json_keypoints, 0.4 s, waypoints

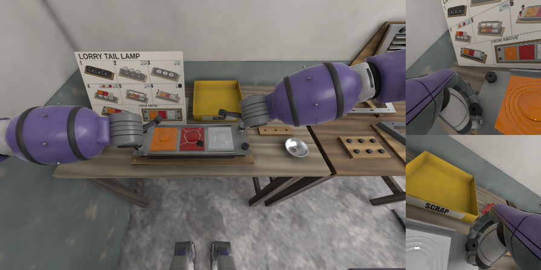R 470 -155 60, 0 0 -100, 93 -37 0, 18, tips 13 29 124, 24 61 125, 6 64 125, -10 43 56. L 387 237 59, 0 -2 -100, -63 -78 1, 18, tips 15 -29 124, 24 -63 125, 6 -63 124, -10 -43 56. Base. Head 0 54. Camera 112 -1 512, 58 0 -81, 0 -100 0
{"right": {"points": [470.3, -155.2, 179.6, 452.4, -148.3, 59.7, 488.0, -162.2, 59.6], "thumb": [12.7, 29.3, 123.8], "index": [24.0, 61.4, 124.5], "middle": [6.4, 63.6, 124.6], "ring": [-10.1, 42.6, 56.0]}, "left": {"points": [386.1, 239.2, 179.1, 374.6, 222.1, 59.4, 398.7, 251.8, 58.9], "thumb": [14.5, -29.4, 123.7], "index": [24.1, -62.8, 125.1], "middle": [6.3, -62.6, 124.4], "ring": [-10.1, -42.9, 55.8]}, "base": [0.0, 0.0, 0.000], "head": [-0.001, 0.948]}

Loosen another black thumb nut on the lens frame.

{"right": {"points": [470.3, -154.6, 180.8, 460.0, -158.0, 60.7, 481.8, -150.2, 60.8], "thumb": [16.7, 49.3, 116.8], "index": [22.2, 51.5, 121.1], "middle": [5.4, 53.8, 121.2], "ring": [-10.0, 42.7, 55.9]}, "left": {"points": [386.9, 237.4, 179.2, 387.1, 225.4, 59.2, 386.2, 248.8, 59.2], "thumb": [19.2, -50.3, 116.7], "index": [21.9, -51.0, 121.2], "middle": [6.0, -54.5, 121.3], "ring": [-10.1, -43.0, 55.7]}, "base": [0.1, -0.1, 0.000], "head": [-0.001, 0.946]}
